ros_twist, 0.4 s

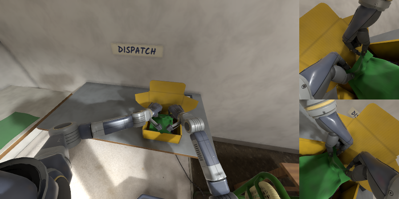R 598 -41 127, 41 12 -90, 77 48 42, 0, tips 16 42 124, 16 57 125, 7 45 63, -10 43 56, -22 42 51. L 600 39 121, 42 -11 -90, -78 46 -42, 0, tips 16 -33 125, 17 -49 125, 7 -44 66, -10 -42 59, -21 -41 53. Base. Head 10 42. Camera 116 15 686, 73 13 -67, 17 -98 0

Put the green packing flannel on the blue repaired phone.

right_twist: {linear: {x: -0.009, y: -0.001, z: -0.023}, angular: {x: -0.01, y: 0.18, z: 0.00}}
right_gripper: {position: 0.000}
right_thumb: {thumb_x: 0.000, thumb_y: 0.000, thumb_z: 0.000}
right_index: {index_x: 0.000, index_y: 0.000, index_z: 0.000}
right_middle: {middle_x: 0.000, middle_y: 0.000, middle_z: 0.000}
right_ring: {ring_x: 0.000, ring_y: 0.000, ring_z: 0.000}
right_little: {little_x: 0.000, little_y: 0.000, little_z: 0.000}
left_twist: {linear: {x: -0.008, y: -0.001, z: -0.016}, angular: {x: 0.02, y: 0.19, z: 0.00}}
left_gripper: {position: 0.000}
left_thumb: {thumb_x: 0.000, thumb_y: 0.000, thumb_z: 0.000}
left_index: {index_x: 0.000, index_y: 0.000, index_z: 0.000}
left_middle: {middle_x: 0.000, middle_y: 0.000, middle_z: 0.000}
left_ring: {ring_x: 0.000, ring_y: 0.000, ring_z: 0.000}
left_little: {little_x: 0.000, little_y: 0.000, little_z: 0.000}
cmd_vel: {linear: {x: 0.000, y: 0.000}, angular: {z: 0.000}}
head: {pan: 0.00, tilt: 0.00}
